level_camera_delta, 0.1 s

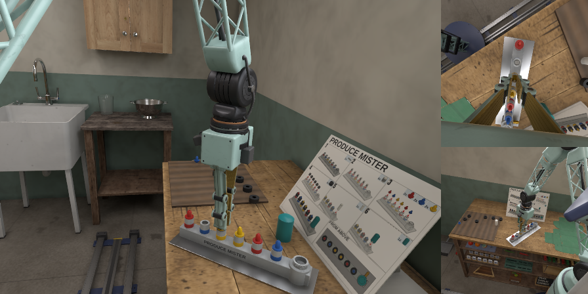R 31 417 640, 0 100 0, 45 0 89, 11. Base. Camera 1374, 2 33 94, 100 -6 0

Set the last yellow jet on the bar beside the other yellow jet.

R500501500500500500511 B500500500
